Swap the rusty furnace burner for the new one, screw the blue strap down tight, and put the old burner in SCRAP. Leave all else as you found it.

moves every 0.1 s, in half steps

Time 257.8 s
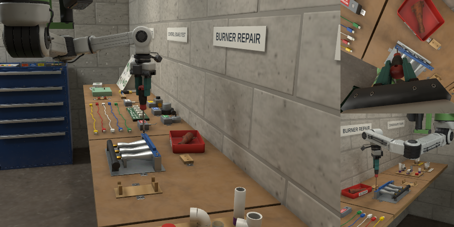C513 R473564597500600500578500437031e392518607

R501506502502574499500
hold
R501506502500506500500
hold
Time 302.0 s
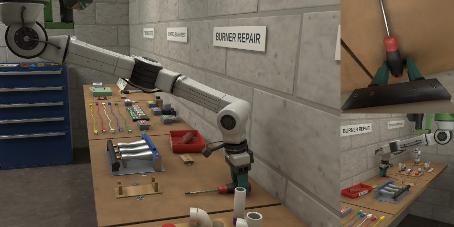C513 R554619494517599503486500599047e479534536

hold
R501484502
R498464501500500500509
R490432499
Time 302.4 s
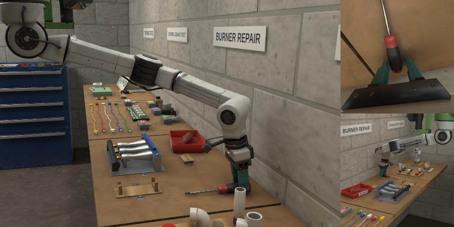C513 R554615494517598503486500599047e479532537

R477410496
R459402495e498442554
R443414492e493444554
R451436493
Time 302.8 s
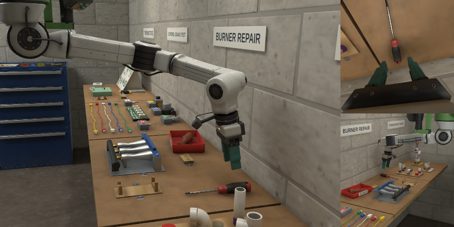C513 R544595493518598502486500599056e478521548

R466460496
R483482498
hold
hold
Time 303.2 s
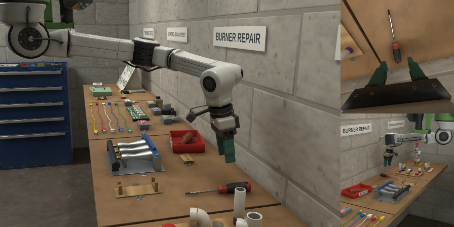C513 R541592492517598503486500599056e477518551

hold
hold
hold
hold
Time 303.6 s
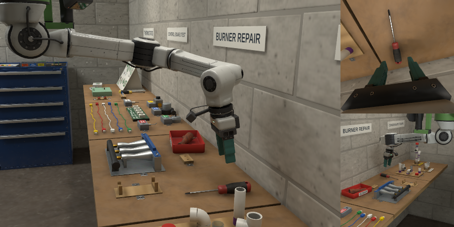C513 R541592492517599503486500599056e477518551

hold
hold
hold
hold
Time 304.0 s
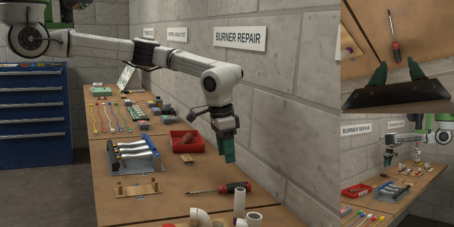C513 R541592492517599503486500599056e477518551

done
